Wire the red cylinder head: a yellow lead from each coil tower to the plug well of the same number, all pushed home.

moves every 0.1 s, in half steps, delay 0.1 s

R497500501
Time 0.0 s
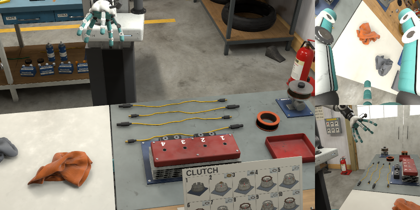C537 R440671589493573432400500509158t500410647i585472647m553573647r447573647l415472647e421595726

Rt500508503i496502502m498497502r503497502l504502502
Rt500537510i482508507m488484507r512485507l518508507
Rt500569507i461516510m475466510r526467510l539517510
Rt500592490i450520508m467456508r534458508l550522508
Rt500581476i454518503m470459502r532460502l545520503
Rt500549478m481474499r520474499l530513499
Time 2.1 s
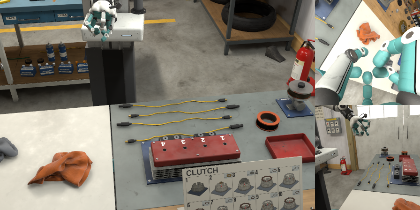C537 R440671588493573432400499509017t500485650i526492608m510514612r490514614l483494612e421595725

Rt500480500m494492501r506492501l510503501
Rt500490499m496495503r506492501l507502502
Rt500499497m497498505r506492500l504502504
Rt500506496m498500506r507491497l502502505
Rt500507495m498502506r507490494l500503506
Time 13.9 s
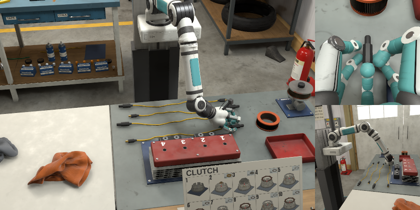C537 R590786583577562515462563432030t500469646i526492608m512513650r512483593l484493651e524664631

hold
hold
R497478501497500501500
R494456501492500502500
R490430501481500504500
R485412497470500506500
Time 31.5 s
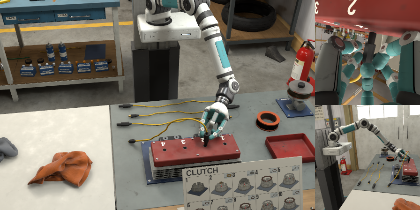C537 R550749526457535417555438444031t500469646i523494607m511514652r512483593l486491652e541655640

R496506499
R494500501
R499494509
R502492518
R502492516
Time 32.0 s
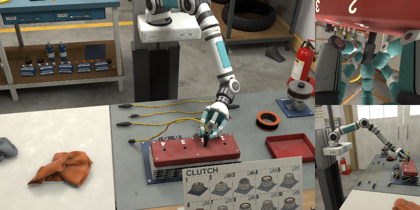C537 R550748527455534417556438445031t500469646i525493608m511514652r512483593l486491652e541654641

hold
hold
hold
hold
hold
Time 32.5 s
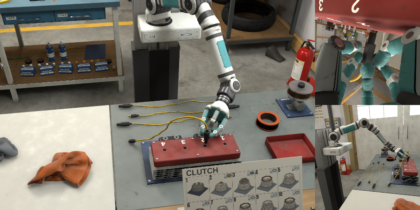C537 R550747528455532417556438445031t500469646i526492608m511514652r512483593l486491652e542654641

hold
hold
hold
hold
hold
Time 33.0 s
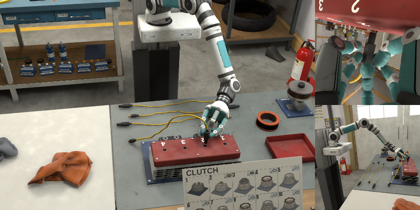C537 R550747528455532417556438445031t500469646i526492608m511514652r512483593l486491652e542654641

hold
hold
hold
hold
R499502502
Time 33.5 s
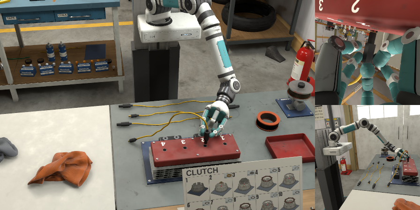C537 R550747528455532417556438445031t500469646i526492608m511514652r512483593l486491652e542654641

R499508502
R498510499
R497514498
R497516498l503504499
R497518501m498497498
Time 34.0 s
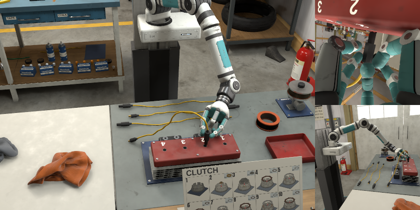C537 R550748528456534417556438445031t500469646i524493608m511514652r512483593l486491652e542654641

R497518501m498497499l502503499
Rm497496498l503504498
hold
hold
hold
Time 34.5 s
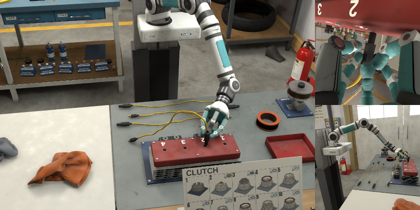C537 R550749528456535417555438445031t500469646i522494607m511514652r512483593l486491652e542654641

R494500501498496506500
R491488499501490506500
R488482499503480502500
R490482501507472500500
R488490499511470498500
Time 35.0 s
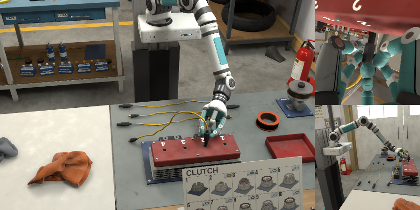C537 R550747527466538414562440449031t500469646i525492608m511514651r512483593l486491652e539649642

R489496498513472499500
R491500499511478498500
R496500499508482498500
hold
hold
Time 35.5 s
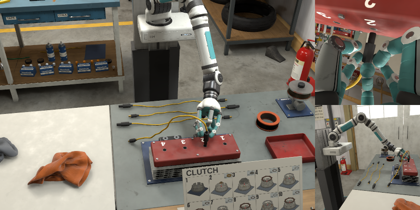C537 R549747526485547413571443458031t500469646i526492608m511514651r512483593l486491652e531641642

R496498502
hold
hold
R497504501
R496508499
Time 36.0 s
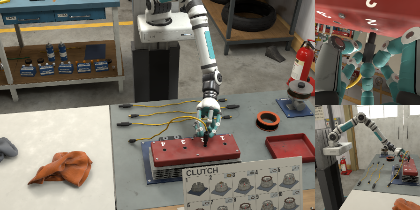C537 R548747526485547413571443458031t500469646i526492608m511514651r512483593l486491652e530640642

R496510499
R497506498
R497506501
R498506503
R498504503
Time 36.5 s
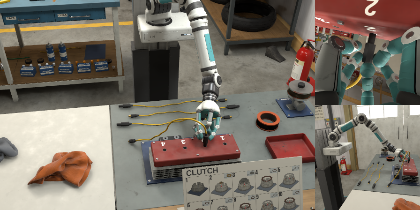C537 R548750526485547413571443458031t500469646i526492608m511515651r512483593l486491652e531642641

hold
hold
hold
hold
hold
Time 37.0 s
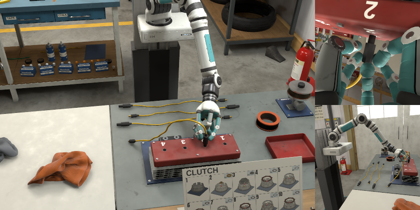C537 R548750526485547413571443458031t500469646i526492608m511515651r512483593l486491652e531643641

hold
hold
hold
R494496501516502498500
R496494499531502497500
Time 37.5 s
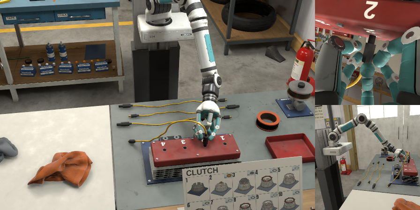C537 R548751526485548414571444457031t500469646i526492608m511515651r512483593l486491652e531643641

R498492499533502498500
R497492501527502499500
R500494500523502498500
R500494500514500497500
R498496503506500499500
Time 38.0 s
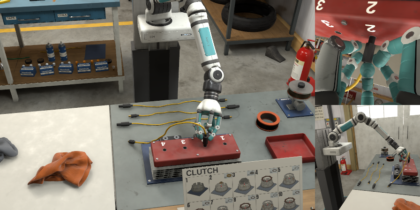C537 R548750525485568429569455443031t500469646i526492608m511515651r512483593l485491652e528640642

hold
hold
hold
R498502503
R498506506
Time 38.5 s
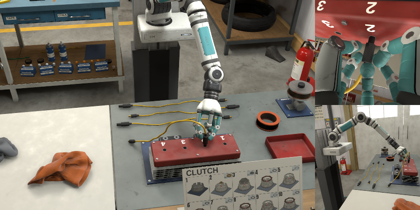C537 R548750526485569429568456442031t500469646i526492608m511515651r512483593l485491652e528639642

R498508506
R498508506
R497510505
R498510503
R497510501
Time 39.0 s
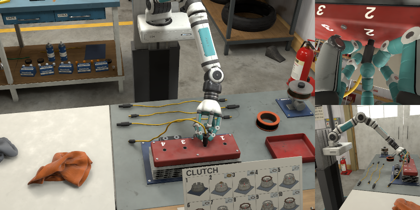C537 R548751526485569429569456442030t500469646i526492608m509515651r512483593l484493652e529640642

R497510501
hold
hold
hold
hold
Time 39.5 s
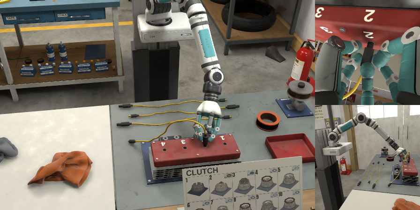C537 R548753526485569429569456442030t500469646i526492608m509515651r512483593l483493652e529641641

hold
R498500503
R499498504
hold
R499502504
R498506506
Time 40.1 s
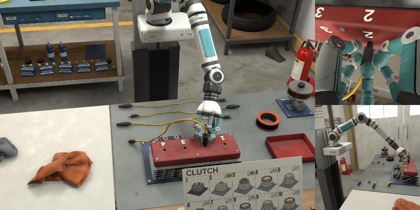C537 R548752526485569429569456442030t500469646i526492608m510515651r512483593l483493652e529641641

R498508506
R498510506
R498510503
R496508502
R497506501
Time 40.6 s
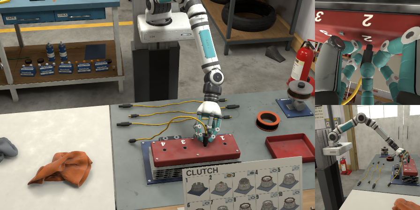C537 R549754527485569429568456442030t500469646i526492608m509515651r512483593l483493652e529642641

hold
hold
hold
R495474497
R494448494
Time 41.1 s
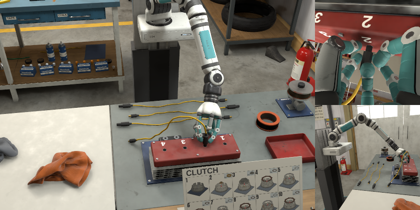C537 R549755527485569429569456442030t500469646i526492608m509515651r512483593l483493652e529642641

R494450498
R496474507
R498490506
hold
hold
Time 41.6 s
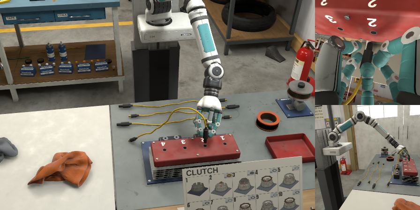C537 R548746526485569429568456442030t500469646i526492608m511514651r512483593l484492652e528637643

hold
hold
hold
hold
hold
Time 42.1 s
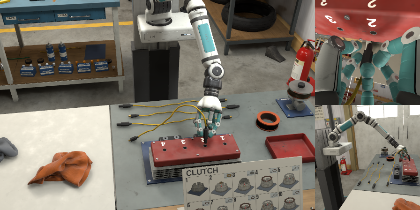C537 R548746526485569429568456442030t500469646i526492608m511514651r512483593l484492652e528637643

hold
hold
Rm499500497l497502499
Rm490489492l509507494
hold
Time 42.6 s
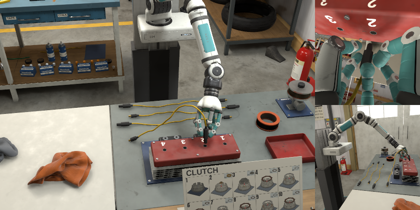C537 R548746526485569429568456442030t500469646i526492608m511514651r512483593l484492652e528637643

Rm492491495
hold
Rm492493496l511506495
hold
hold
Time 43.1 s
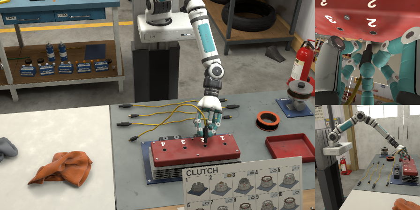C537 R548746526485569429568456442029t500469646i526492608m510512649r512483593l483492651e528637643

hold
hold
R498498503507500500500
R498500506516500501500
R498500506519500501500
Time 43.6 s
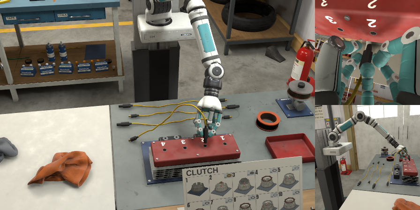C537 R548747527485571431569457441029t500469646i526492608m510512650r512483593l484492651e528637643

R499500504522500500500
R498500499524500499500
R499502497526500500500
R499502497526500500500
R501504496526500500500
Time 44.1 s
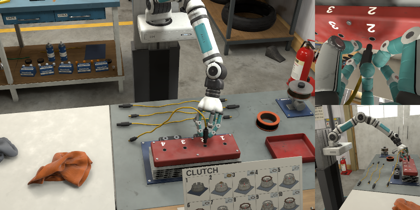C537 R548748527484583447569471433029t500469646i526492608m510512650r512483593l484492651e527641641

R501504496523500501500
R499506497517500499500
R497502501510500499500
R496498502
hold
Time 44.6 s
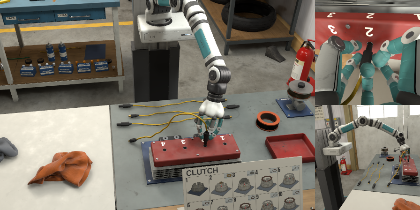C537 R549750526484592463569484429029t500469646i526492608m510512650r512483593l484492651e527649636

hold
hold
hold
hold
R497498501490500501500
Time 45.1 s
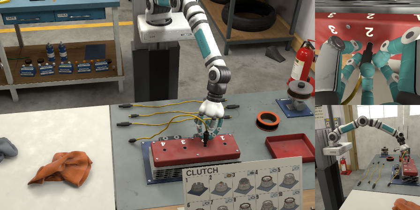C537 R549750526484592463569484429029t500469646i526492608m510512650r512483593l484492651e527649636

R497498501482500502500
R498498506479500503500
R500500507479500503500
R500500507482500502500
R498500506487498501500
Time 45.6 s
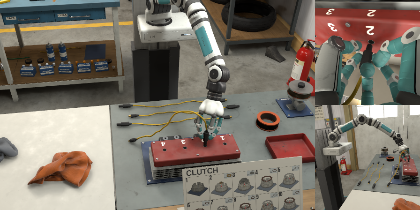C537 R549750526482585451569475432029t500469646i526492608m510512650r512483593l484492651e528644639

hold
R496498502498500499500
hold
hold
hold
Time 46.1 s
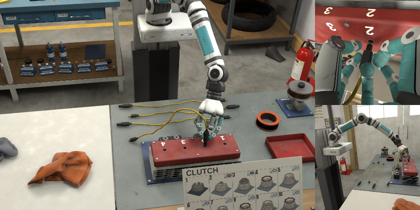C537 R549750526483582446569471434029t500469646i526492608m510512650r512483593l484492651e528642640

R498496503509500501500
R498494503517500499500
R497494501521500497500
R497494498521500497500
R498496496518500498500
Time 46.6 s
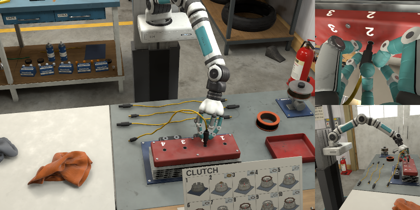C537 R549750527483587454569478431029t500469646i526492608m510512650r512483593l484492651e528645639

R498498499513500499500
R498496499507500500500
R497496501503500499500
hold
hold
